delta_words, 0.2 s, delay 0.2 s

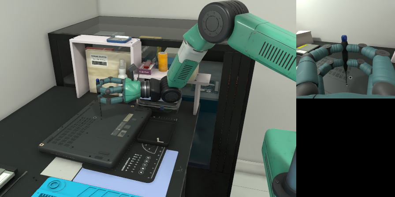R -175 360 801, -100 0 -4, -4 1 100, 5, tips 19 -11 130, 18 9 130, -18 10 129, -18 -12 130. Camera 1280, 0 44 90, 100 0 0

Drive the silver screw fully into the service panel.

R left 1 down 13 away 1 tipaway 0 close 5t500509494i500480484m500480484r501520488
